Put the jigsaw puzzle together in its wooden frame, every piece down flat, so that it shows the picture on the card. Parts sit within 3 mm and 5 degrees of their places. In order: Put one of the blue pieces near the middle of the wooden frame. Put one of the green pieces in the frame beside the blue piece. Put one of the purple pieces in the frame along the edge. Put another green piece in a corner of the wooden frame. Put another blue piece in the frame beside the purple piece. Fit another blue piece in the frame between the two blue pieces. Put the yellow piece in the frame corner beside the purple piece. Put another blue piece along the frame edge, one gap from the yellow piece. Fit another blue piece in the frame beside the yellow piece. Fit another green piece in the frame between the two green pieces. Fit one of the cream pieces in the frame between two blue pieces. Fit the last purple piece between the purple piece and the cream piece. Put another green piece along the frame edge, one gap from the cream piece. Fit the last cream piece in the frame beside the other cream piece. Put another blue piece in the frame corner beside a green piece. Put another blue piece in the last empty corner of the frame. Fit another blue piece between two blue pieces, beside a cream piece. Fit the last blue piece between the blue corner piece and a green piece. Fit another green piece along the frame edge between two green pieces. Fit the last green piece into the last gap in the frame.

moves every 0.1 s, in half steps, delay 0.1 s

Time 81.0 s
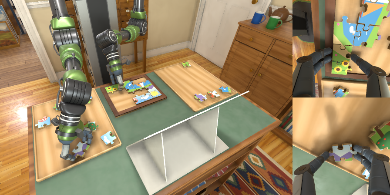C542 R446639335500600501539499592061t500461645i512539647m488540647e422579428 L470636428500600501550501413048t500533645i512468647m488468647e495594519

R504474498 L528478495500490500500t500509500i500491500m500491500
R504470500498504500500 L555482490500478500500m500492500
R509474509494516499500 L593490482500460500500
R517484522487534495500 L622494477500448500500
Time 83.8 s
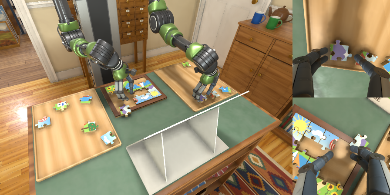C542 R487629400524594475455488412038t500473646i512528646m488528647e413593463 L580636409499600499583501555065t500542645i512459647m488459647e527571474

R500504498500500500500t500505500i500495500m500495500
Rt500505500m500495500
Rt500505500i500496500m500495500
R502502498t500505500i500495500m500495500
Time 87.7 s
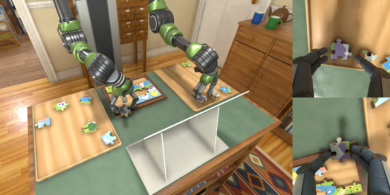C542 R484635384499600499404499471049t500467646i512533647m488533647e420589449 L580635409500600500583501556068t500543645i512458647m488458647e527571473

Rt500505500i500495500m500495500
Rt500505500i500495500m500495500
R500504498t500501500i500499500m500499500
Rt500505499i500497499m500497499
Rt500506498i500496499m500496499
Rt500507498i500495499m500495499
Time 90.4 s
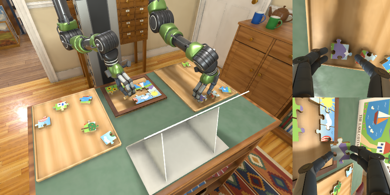C542 R488623398552571453558430458041t500472645i512530647m488529647e409594470 L580635409500600500583501556067t500543645i512459647m488459647e527571473

R510508521457408567500
R512510521463406570500
R512514519469404570500
R512516519475400567500
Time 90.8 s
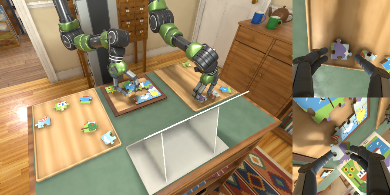C542 R490624402545581463589459519041t500472645i512530647m488529647e412594470 L580635409500600500583501556067t500543645i512459647m488459647e527571473

R512516519479398565500
R510516521482396560500
R510516521486392556500
R510518521489388551500
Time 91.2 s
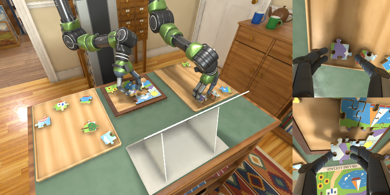C542 R492627406530593478566496575041t500472645i512530647m488529647e413594470 L580635409500600500583501556067t500543645i512459647m488459647e527571473

R510518519493388549500
R510520519499388544500
R510520519504390538500
R510520515507398531500
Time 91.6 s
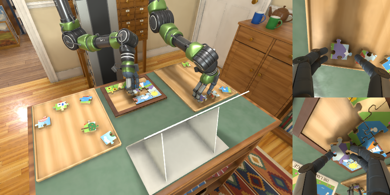C542 R493630410515598491510508599041t500472645i512530647m488529647e413594470 L580635409500600500583501556067t500543645i512459647m488459647e527571473

R507520513509410525500
R507518509508430517500
R505518506505450512500
R502514502503472506500
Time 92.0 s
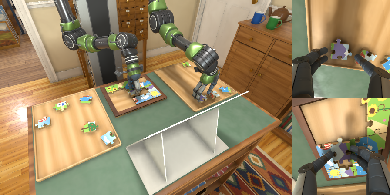C542 R494633413502600500458501591041t500472645i512530647m488529647e413594470 L580635409499600500583501556067t500543645i512459647m488459647e527571473

hold
hold
hold
hold
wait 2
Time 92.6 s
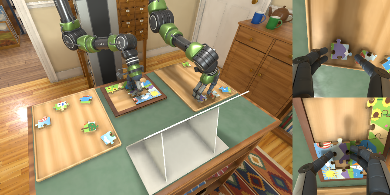C542 R494634413500600501451499587041t500472645i512530647m488529647e413594469 L580635409499600500583501556067t500543645i512459647m488459647e527571473

R500502498
hold
hold
R500504498
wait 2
R500504498502500502500 L502508498
R502506498 L502514500
R502508498 L502520500
R502508498 L502522498
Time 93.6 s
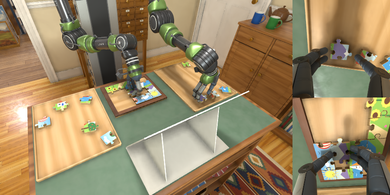C542 R494634413499600502451498587041t500472645i512530647m488529647e413593469 L580636409499600500583501556067t500543645i512459647m488459647e527571473

Rt500505500i500494499 L500518496t500496500i500503500m500503500
R500508498t500503499i500496499m500496499 L500514496
Rt500501500i500499500m500499500 Lt500495500i500505500m500505500
Rt500500499i500501500m500501500 Lt500495500i500505500m500505500
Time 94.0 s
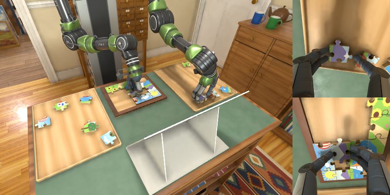C542 R494635413499600502451498587041t500471645i512529647m488529647e413593469 L580639409500600500583501556061t500540645i512461647m488461647e527571473

Rt500498500i500503500m500503500 Lt500495500i500505500m500505500
Rt500497500i500504500m500504500 Lt500500501i500501500m500505500
Lt500498500i500502500m500502500
Rt500497500i500501500 Lt500494499i500504499m500504499
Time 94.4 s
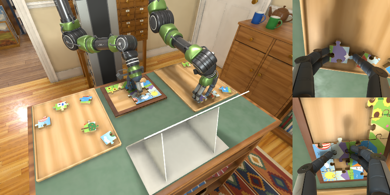C542 R494635413499600502451498587045t500469645i512532647m488531647e413593469 L580639409500600500583501556057t500538646i512464647m488464647e527571473

Lm500503499
Lt500493499i500505499
Lm500504499
Lm500505500
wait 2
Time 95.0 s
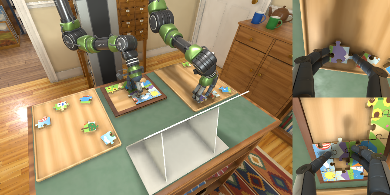C542 R494635413499600502451498587050t500466645i512533647m488533647e413593469 L580639409499600500583501556055t500537645i512464647m488464646e527571473

R502496498 L502496496
R500490496500504500500t500495500i500504500m500504500 L502486496
R495486490498520496500t500487500i500512500m500512500 L502476496
R488490483495540490500t500488500 L502470496500502500500
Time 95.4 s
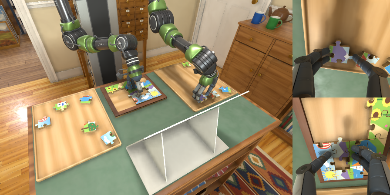C542 R494633413500600501452499588054t500464645i512534647m488535647e413593469 L580637409499600500583501556055t500537645i512464647m488464647e527571474

R477492474492568483500 L496476496500504500500
R470494467489590477500 L486486500500510500500
R463494460489606471500 L472494501500518500500
R463490456490612467500 L460496502500526500500
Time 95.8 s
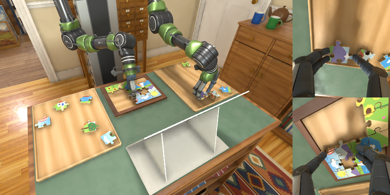C542 R491632410508600496486505599073t500454645i512544647m488545647e411594470 L579632409500600499585501553055t500537645i512464647m488464647e526573475

R463490456494614462500 L452496501500532500500
R463490456497614458500 L446498502500536500500
R463490456501614454500 L440500502500538500500
R461490454503612451500 L436500503500540500500
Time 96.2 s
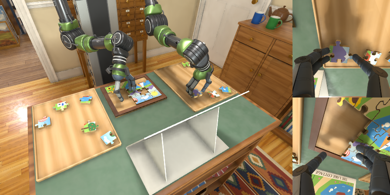C542 R483629401525594479561501579074t500454645i512545647m488545647e410594471 L569631410500600499594501534055t500537645i512464647m488464647e519580482

R463490456506610447500 L432500503500542500500
R463492456508606443500 L430502506502544500500
R463492456511604438500 L430502506502544500500
R463494456513602436500 L430502506500544500500
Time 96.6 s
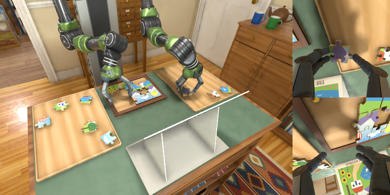C542 R478627394535586463592476531074t500454645i512545647m488545647e409594470 L559630411500600499599500512055t500537645i512464647m488464647e513584488

R463494454519600434500 L430504506500544500500
R463496454523598433500 L432504505500544500500
R463498452529596434500 L432504503500544502500
R463500452535596436500 L432504503500544502500
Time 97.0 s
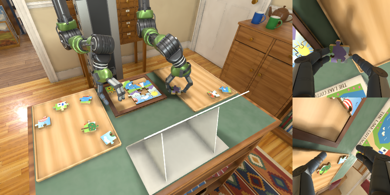C542 R471625386540575448575440471074t500454645i512545647m488545647e407594470 L546630413501600500599499484055t500537645i512464647m488464647e508588496

R463502452540596439500 L430506506500544500500
R463504452546596443500 L430506506500544500500
R465508452551596448500 L430506506500544500500
R465510452558596456500 L432506505500544500500
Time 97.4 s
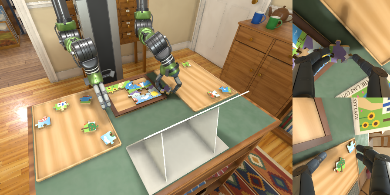C542 R464624377535574442517434427074t500454645i512545647m488545647e407594467 L533630414501600500591499458055t500537645i512464647m488464647e504591503

R467514451563596465500 L432508505502544500500
R469520453568596477500 L430508504502544502500
R471526453569598487500 L430510506500544502500
R473530453570598494500 L432510505500544502500
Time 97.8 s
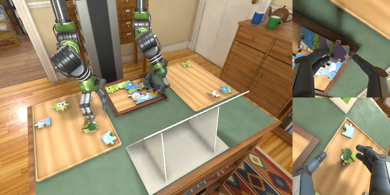C542 R457627369522587455455468417074t500454645i512545647m488545647e409592457 L520631415501600500576499435055t500537645i512464647m488464647e501592509

R475532458564592501500 L436512505500542502500
R478530462557584506500 L444512504500538500500
R483528470543568509500 L456512505500528500500
R487522477531550509500 L470512503500520502500
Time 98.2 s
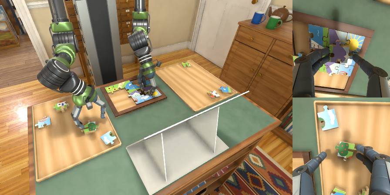C542 R452632362505599486414497449074t500454645i512545647m488545647e412587442 L508632416501600500556499417055t500537645i512464647m488464647e499593514

R493516489517528506500 L484508500
L494506499
L500504498500502500500
hold
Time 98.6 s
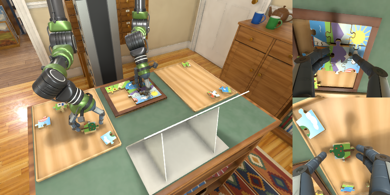C542 R450635360499600500405499470074t500454645i512545647m488545647e413585436 L504633417500600500548500412055t500537645i512464647m488464647e499593515

hold
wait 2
R504504498 L504504500
hold
hold
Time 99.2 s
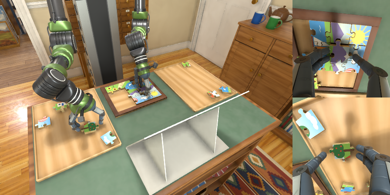C542 R450635360499600500405499470074t500454645i512545647m488545647e413585436 L504633417501600500548500412055t500537645i512464647m488464647e499593515

L502502500
hold
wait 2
R504510498 L502506500498500502500
R504514498 L502508500498500504500
